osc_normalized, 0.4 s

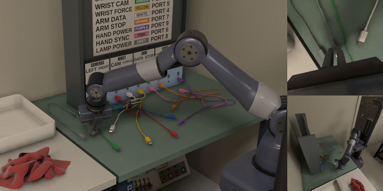R 605 361 25, 33 -10 -94, -27 -96 1, 12. Base. Camera -599 1120 795, 71 -58 -40, -63 -78 2

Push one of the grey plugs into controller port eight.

[-0.190, 0.048, 0.003, 0.001, 0.000, -0.622, 1.00, 0.000, 0.000, 0.000]
